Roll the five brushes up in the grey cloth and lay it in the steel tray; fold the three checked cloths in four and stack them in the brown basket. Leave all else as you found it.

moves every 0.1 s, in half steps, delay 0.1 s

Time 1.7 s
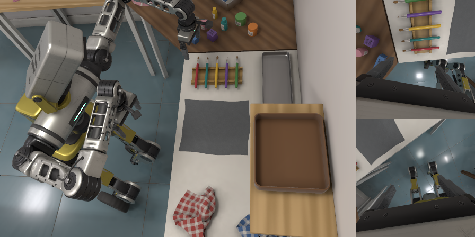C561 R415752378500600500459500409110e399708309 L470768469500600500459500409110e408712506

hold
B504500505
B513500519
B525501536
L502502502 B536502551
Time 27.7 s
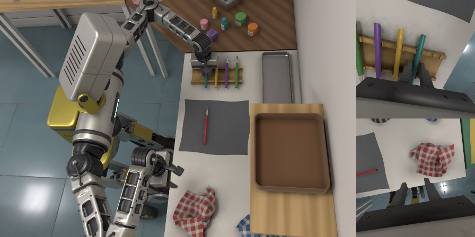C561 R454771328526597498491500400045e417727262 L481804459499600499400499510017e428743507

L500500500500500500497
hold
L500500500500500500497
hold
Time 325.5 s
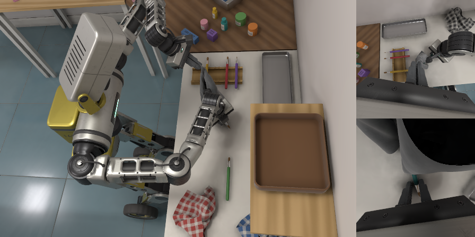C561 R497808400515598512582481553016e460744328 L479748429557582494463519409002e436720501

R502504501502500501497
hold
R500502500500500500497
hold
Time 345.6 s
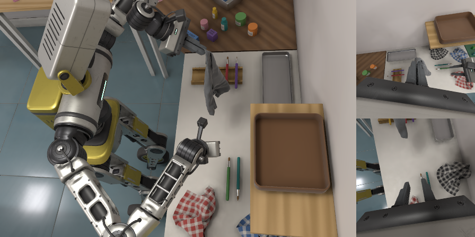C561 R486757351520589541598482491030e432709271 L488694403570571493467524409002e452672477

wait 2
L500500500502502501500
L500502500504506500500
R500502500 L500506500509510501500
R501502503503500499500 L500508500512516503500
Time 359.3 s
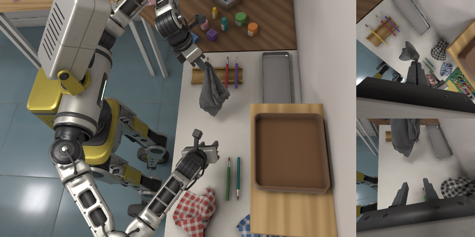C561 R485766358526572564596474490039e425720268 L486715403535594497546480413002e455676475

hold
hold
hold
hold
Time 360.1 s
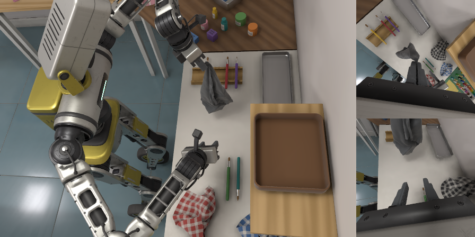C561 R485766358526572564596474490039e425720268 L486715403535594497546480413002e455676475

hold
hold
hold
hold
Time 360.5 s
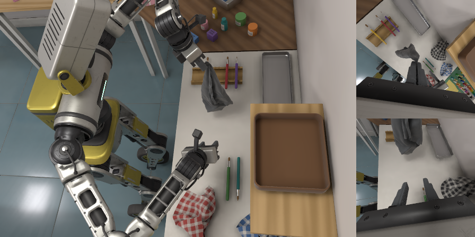C561 R485766358526572564596474490039e425720268 L486715403535594497546480413002e455676475

hold
hold
hold
hold
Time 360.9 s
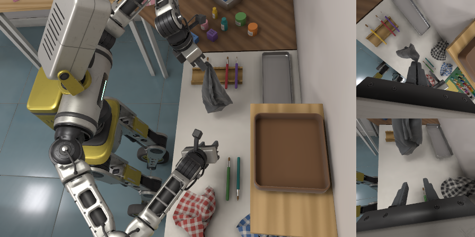C561 R485766358526572564596474490039e425720268 L486715403535594497546480413002e455676475

hold
hold
hold
hold
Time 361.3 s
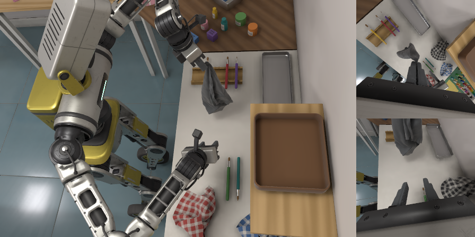C561 R485766358526572564596474490039e425720268 L486715403535594497546480413002e455676475

hold
hold
hold
hold
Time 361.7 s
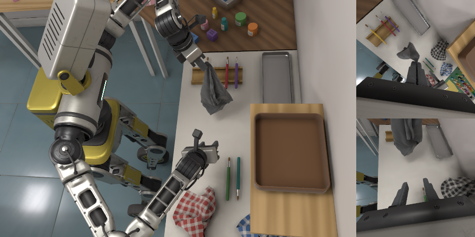C561 R485766358526572564596474490039e425720268 L486715403535594497546480413002e455676475

hold
hold
hold
hold
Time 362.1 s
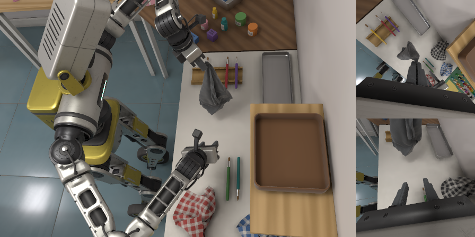C561 R485766358526572564596474490039e425720268 L486715403535594497546480413002e455676475

hold
hold
hold
hold
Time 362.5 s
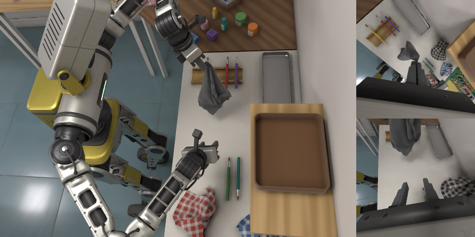C561 R485766358526572564596474490039e425720268 L486715403535594497546480413002e455676475

hold
hold
hold
hold
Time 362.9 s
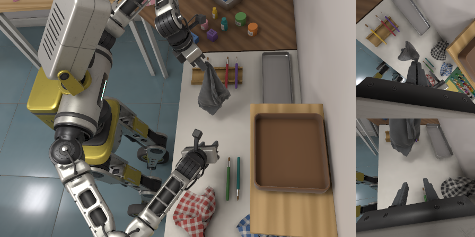C561 R485766358526572564596474490039e425720268 L486715403535594497546480413002e455676475

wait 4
R501498505502500501500
R504496514503498502500
R505494526506498501500
R508490537508498502497
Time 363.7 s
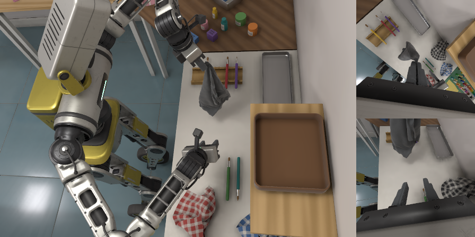C561 R486766359525571565596475490039e426720268 L486715403535594497546480413002e455676475

R511486548510498503500
R515484557512498503500
R516482565512498503500
R515480566512498503497e537506536
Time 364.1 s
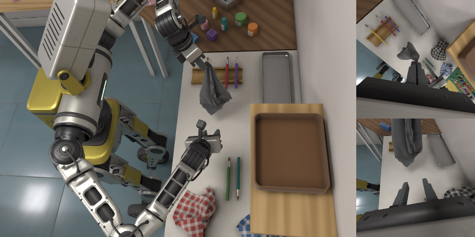C561 R488763370523567571597477490036e432722273 L486715403535594497546480413002e455676475

R514482564514496504500e534506536
R514484559514496504497
R513488554511498502500
R511492548508500502500
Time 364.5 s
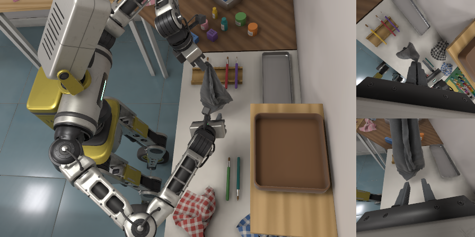C561 R491759384519560578598481491030e439724282 L486715403535594497546480413002e455676475

R509498540506500501500
R508504530
R505510524
R503512518502500501500
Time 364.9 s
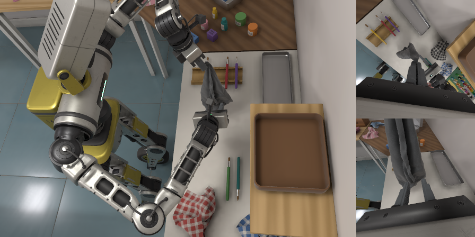C561 R493758393518557580598483490030e444727288 L486715403535594497546480413002e455676475

R503512518
R503512518
R503514518
R504512516
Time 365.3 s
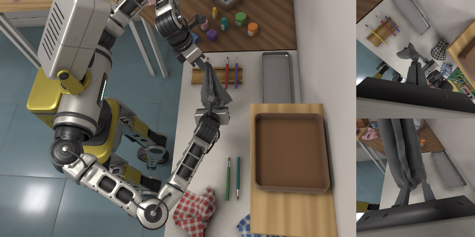C561 R494761397518556581598483490030e446729292 L486715403535594497546480413002e455676475

R504510514
R503508511
R502506508
hold
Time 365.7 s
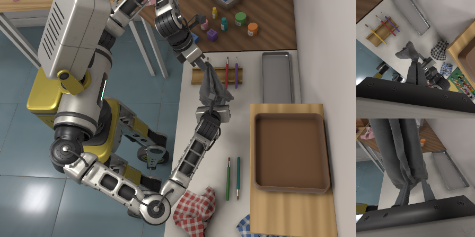C561 R495763400518556581598483490030e447730294 L486715403535594497546480413002e455676475

hold
R500500500
hold
hold
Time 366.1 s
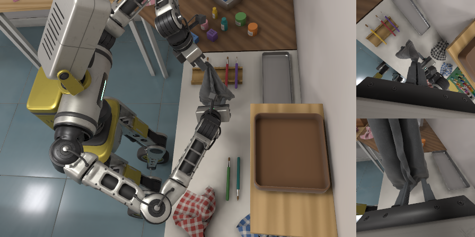C561 R495764400518556581598483490030e447730295 L486715403535594497546480413002e455676475

hold
hold
hold
hold
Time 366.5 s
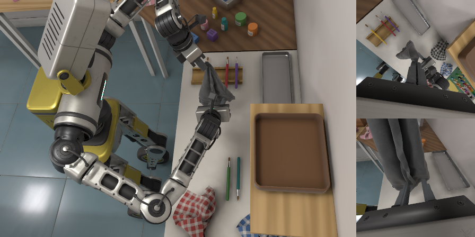C561 R495764400518556581598483490030e447730295 L486715403535594497546480413002e455676475

hold
hold
hold
hold
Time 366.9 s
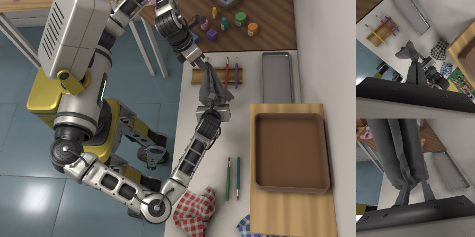C561 R495764400518556581598483490030e447730295 L486715403535594497546480413002e455676475

hold
hold
hold
hold
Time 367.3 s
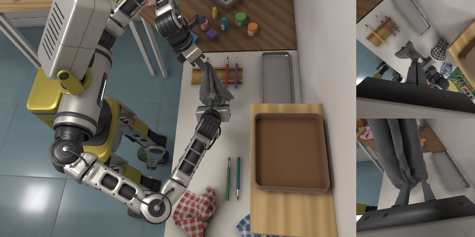C561 R495764400518556581598483490030e447730295 L486715403535594497546480413002e455676475

hold
hold
hold
hold
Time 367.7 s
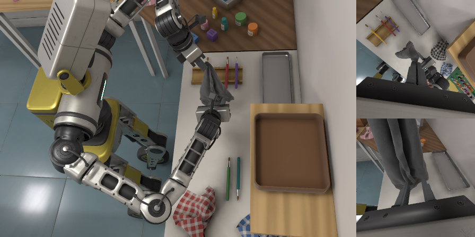C561 R495764400518556581598483490030e447730295 L486715403535594497546480413002e455676475

hold
hold
hold
hold
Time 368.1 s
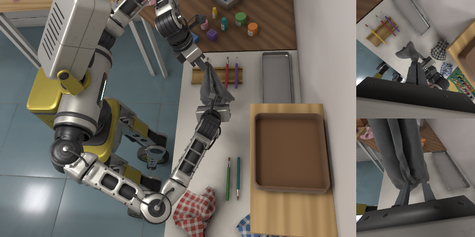C561 R495764400518556581598483490030e447730295 L486715403535594497546480413002e455676475

hold
hold
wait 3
R498500499498500499505
R497498498498500499522
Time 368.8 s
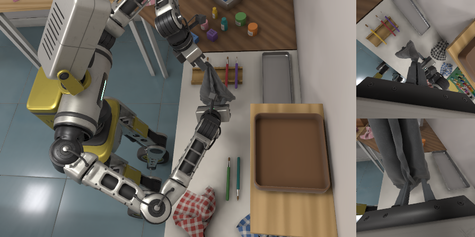C561 R495764400518556581598483490030e447730295 L486715403535594497546480413002e455676475

R495496497
R496496500
R496498507
R499500513
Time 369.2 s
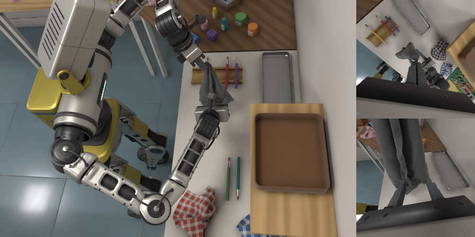C561 R494763401518557580598483490052e447729295 L486715403535594497546480413002e455676475

R500500516e508494510
R503502515
R503504515
R502504517
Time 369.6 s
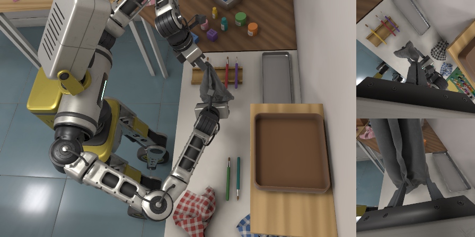C561 R494763404518557580598482490052e448729296 L486715403535594497546480413002e455676475

R502502517
R502502517
R503502515
R502502513
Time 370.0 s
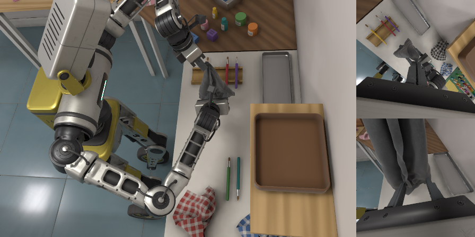C561 R494764407518557580598483491052e450729300 L486715403535594497546480413002e455676475

R501502510
R500502507
hold
hold
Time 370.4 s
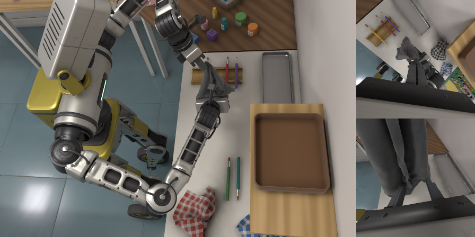C561 R495764409518557580598483490052e450730302 L486715403535594497546480413002e455676475

R500500500
hold
hold
hold
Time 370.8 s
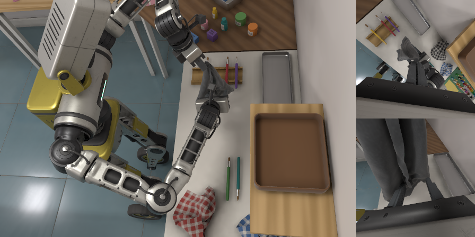C561 R495764409518557580598483490052e450730302 L486715403535594497546480413002e455676475

hold
hold
hold
hold
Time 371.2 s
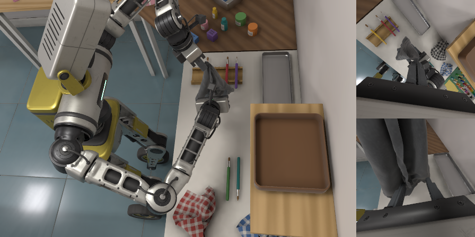C561 R495764409518557580598483490052e450730302 L486715403535594497546480413002e455676475

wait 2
R499500502500500500495
R499500502500500500490
R498500503500500500490
R497502505500500500490
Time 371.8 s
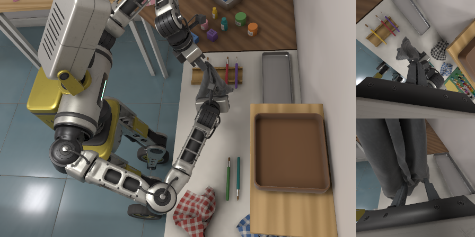C561 R495764410518557580598483490042e450730302 L486715403535594497546480413002e455676475

R497502505500498500492
R495502504500500500490
hold
R498500503500500500490
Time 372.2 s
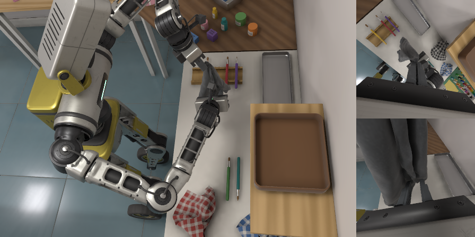C561 R494765411518557580598483491022e451730303 L486715403535594497546480413002e455676475

R497502505
R497502505500500500494
R495502504
R495500504500500500495
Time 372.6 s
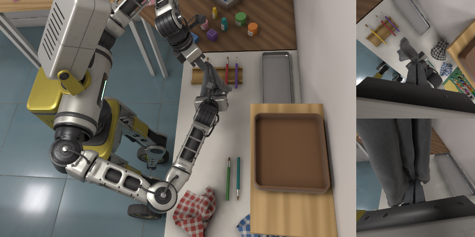C561 R493765411518557580598483491002e451730303 L486715403535594497546480413002e455676475

R498500503
R499500502
hold
hold
